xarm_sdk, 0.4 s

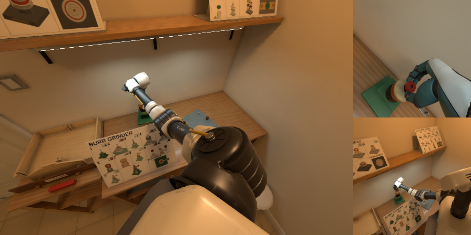R 637 -462 220, 0 0 -100, 94 -35 -1, 19, tips 14 29 124, 24 63 125, 6 64 125, -10 40 58, -22 41 52. Base. Head -55 49. Camera 38 -69 772, 38 -54 -75, -82 -58 0
arm.set_servo_cartesian([636.5, -461.6, 220.3, -179.7, 0.0, 69.5])
arm.set_gripper_position(169)
arm.move_thumb(13.8, 29.1, 124.2)
arm.move_index(23.8, 62.7, 125.2)
arm.move_middle(5.8, 63.7, 125.2)
arm.move_ring(-10.1, 40.4, 57.6)
arm.move_little(-21.6, 40.9, 52.3)
base.move(0.0, 0.0, 0.0)
head.move(-54.7, 48.5)

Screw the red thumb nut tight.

arm.set_servo_cartesian([636.2, -461.7, 221.9, -180.1, 0.3, 27.1])
arm.set_gripper_position(37)
arm.move_thumb(14.9, 38.2, 122.2)
arm.move_index(23.0, 58.3, 124.0)
arm.move_middle(5.8, 58.8, 124.2)
arm.move_ring(-9.6, 41.3, 56.8)
arm.move_little(-21.3, 41.5, 51.3)
base.move(-0.1, 0.0, 0.0)
